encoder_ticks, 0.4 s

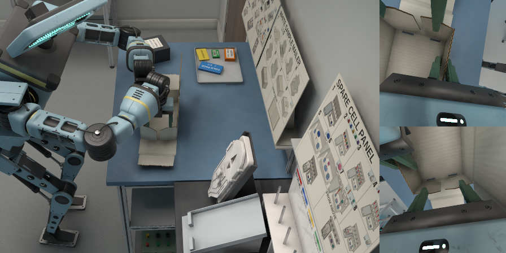R joints 119 24 -82 89 88 -97 -28, 551 -100 88, 1 1 -100, 100 3 1, 77. L joints 102 22 -73 103 80 -74 -12, 479 -41 47, 2 -50 -86, -100 -3 -1, 14. Torso joints 350. Base. Camera 680 -1309 1318, -1 70 -72, 100 4 3
3404,2326,1120,3056,3048,946,1729,77,3205,2299,1221,3224,2958,1211,1917,14,350,0,0,2048

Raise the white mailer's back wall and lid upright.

3391,2326,1114,3051,3045,957,1727,77,3288,2302,1250,3236,3023,1132,2005,14,350,0,0,2048
